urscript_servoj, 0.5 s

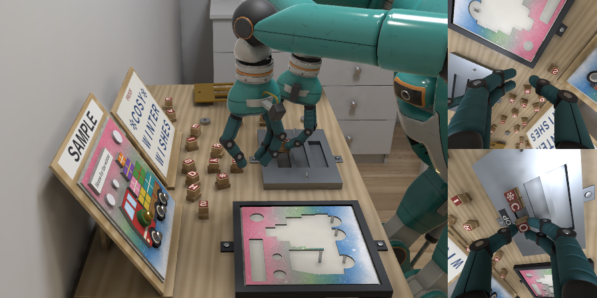R joints 120 30 -78 97 87 -90 -56, 456 68 905, 18 -3 -98, -85 50 -17, 13, tips 0 -15 145, 12 17 147, -12 12 146. L joints 123 66 -89 88 -73 87 60, 561 209 955, 0 -1 -100, 98 22 0, 21, tips 0 20 146, 12 -18 146, -12 -19 147. Torso joints 398. Base. Camera 759 965 1408, -17 -86 -49, -98 20 -1
servoj([2.1022, 0.5166, -1.3567, 1.6976, 1.5227, -1.5632, -0.9723]) # right
rq_move(230) # right
set_thumb([0.000, -0.015, 0.145]) # right
set_index([0.012, 0.017, 0.147]) # right
set_middle([-0.012, 0.012, 0.146]) # right
servoj([2.1546, 1.1586, -1.5532, 1.5413, -1.2744, 1.5110, 1.0443]) # left
rq_move(213) # left
set_thumb([0.000, 0.020, 0.146]) # left
set_index([0.012, -0.018, 0.146]) # left
set_middle([-0.012, -0.019, 0.147]) # left
set_torso([0.398])
set_base([0.000, 0.000, 0.0000])

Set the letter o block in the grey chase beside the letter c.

servoj([2.1019, 0.5180, -1.3564, 1.6988, 1.5227, -1.5631, -0.9712]) # right
rq_move(231) # right
set_index([0.012, 0.015, 0.147]) # right
set_middle([-0.012, 0.013, 0.147]) # right
set_thumb([0.000, 0.019, 0.146]) # left
set_base([0.000, 0.000, -0.0001])
